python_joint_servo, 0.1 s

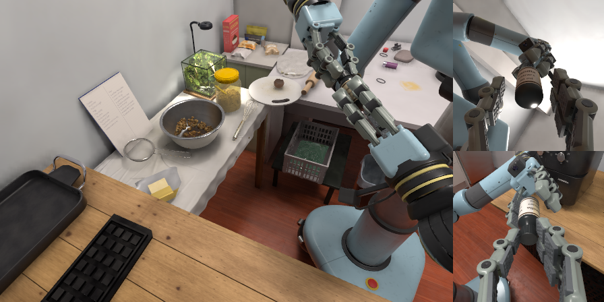R joints 17 6 132 77 -102 147, 363 -48 440, 9 91 -39, 100 -10 1, 19. L joints 9 -2 112 98 -91 -100, 370 5 429, -10 -98 16, 77 3 64, 54. Torso joints 499. Camera 667 271 670, -18 -68 -71, -95 31 -5
right.servo_j([0.289, 0.108, 2.307, 1.349, -1.787, 2.558])
right.gripper.move(0.019)
left.servo_j([0.152, -0.042, 1.950, 1.716, -1.594, -1.752])
left.gripper.move(0.054)
torso.move(0.499)

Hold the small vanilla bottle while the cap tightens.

right.servo_j([0.284, 0.255, 2.313, 1.460, -1.688, 2.574])
right.gripper.move(0.000)
left.servo_j([0.152, 0.020, 1.943, 1.774, -1.573, -1.763])
left.gripper.move(0.057)
